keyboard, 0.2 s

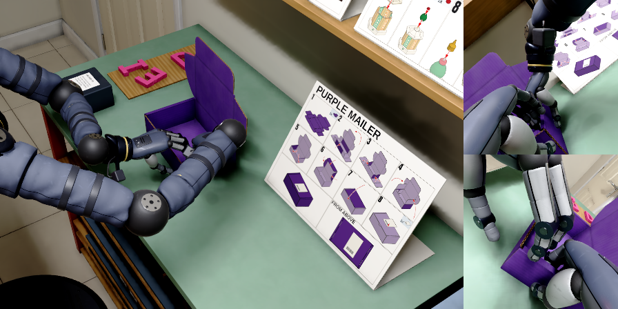R -79 1150 1237, -3 100 5, -51 -5 86, 5, tips 15 38 124, 21 58 125, 4 59 123, -12 58 121, -28 58 109. L -142 1094 1193, 52 83 22, -76 56 -31, 44, tips 15 -17 124, 21 -76 125, 4 -76 125, -12 -77 122, -27 -79 109. Base. Camera 1182, 0 67 75, 100 1 0

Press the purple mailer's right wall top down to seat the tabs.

R> x5 L> f2 w1
